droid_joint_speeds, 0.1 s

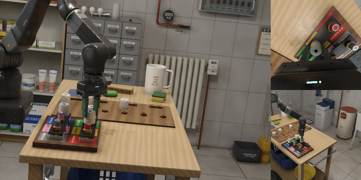R joints 35 43 80 0 57 12, 456 -362 943, 0 0 -100, -73 -68 0, 40. Torso joints 476. Base. Camera 502 -1957 1447, 7 97 -24, 99 -4 10

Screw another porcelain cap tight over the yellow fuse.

[-0.01, 0.01, -0.02, -0.02, 0.04, 2.01, 0.73, 0.000, 0.000, 0.000, 0.00]
